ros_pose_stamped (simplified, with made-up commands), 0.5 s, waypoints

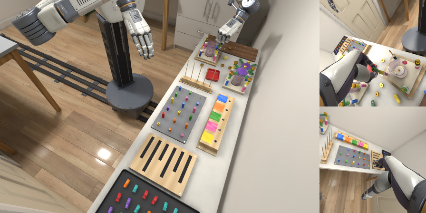R 504 -149 1088, 0 0 -100, 100 0 0, 96, tips 15 -12 123, 21 106 124, 4 106 125, -13 107 122, -28 104 102. L 552 342 940, 0 0 -100, 10 100 0, 2, tips 15 -35 124, 16 -60 125, 6 -45 63, -10 -43 56, -22 -42 51. Base. Camera 1014 -471 1517, -44 38 -81, 61 79 4
right_pose: {position: {x: 0.5037, y: -0.1489, z: 1.0883}, orientation: {x: -0.707, y: -0.707, z: 0.000, w: 0.000}}
right_gripper: {position: 0.0960}
right_thumb: {thumb_x: 0.0149, thumb_y: -0.0120, thumb_z: 0.1231}
right_index: {index_x: 0.0211, index_y: 0.1056, index_z: 0.1242}
right_middle: {middle_x: 0.0039, middle_y: 0.1063, middle_z: 0.1253}
right_ring: {ring_x: -0.0125, ring_y: 0.1067, ring_z: 0.1216}
right_little: {little_x: -0.0281, little_y: 0.1044, little_z: 0.1022}
left_pose: {position: {x: 0.5518, y: 0.3419, z: 0.9402}, orientation: {x: 0.050, y: 0.999, z: 0.000, w: 0.000}}
left_gripper: {position: 0.0019}
left_thumb: {thumb_x: 0.0149, thumb_y: -0.0355, thumb_z: 0.1241}
left_index: {index_x: 0.0157, index_y: -0.0595, index_z: 0.1248}
left_middle: {middle_x: 0.0061, middle_y: -0.0453, middle_z: 0.0631}
left_ring: {ring_x: -0.0101, ring_y: -0.0430, ring_z: 0.0558}
left_little: {little_x: -0.0217, little_y: -0.0416, little_z: 0.0509}
base: {forward: 0.0000, left: 0.0000, turn_left: 0.000}

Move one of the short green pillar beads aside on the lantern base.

right_pose: {position: {x: 0.5038, y: -0.1488, z: 1.0882}, orientation: {x: -0.707, y: -0.707, z: 0.000, w: 0.000}}
left_pose: {position: {x: 0.5519, y: 0.3419, z: 0.9325}, orientation: {x: 0.050, y: 0.999, z: -0.004, w: 0.002}}
left_gripper: {position: 0.0006}
left_thumb: {thumb_x: 0.0159, thumb_y: -0.0445, thumb_z: 0.1215}
left_index: {index_x: 0.0168, index_y: -0.0516, index_z: 0.1223}
left_middle: {middle_x: 0.0061, middle_y: -0.0448, middle_z: 0.0633}
left_ring: {ring_x: -0.0104, ring_y: -0.0425, ring_z: 0.0560}
left_little: {little_x: -0.0212, little_y: -0.0416, little_z: 0.0509}
base: {forward: 0.0000, left: 0.0001, turn_left: 0.000}
